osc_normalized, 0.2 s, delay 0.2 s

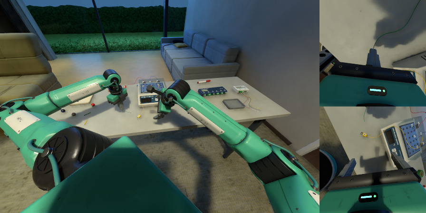R 417 360 123, 6 61 -79, 71 53 47, 110. L 316 577 49, -1 0 -100, 97 24 -1, 0. Camera 115 60 514, 54 50 -67, 68 -74 0

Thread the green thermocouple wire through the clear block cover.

[0.000, 0.000, 0.000, 0.000, 0.000, 0.000, -1.00, 0.000, 0.000, 0.000, 0.000, 0.000, 0.000, 1.00]
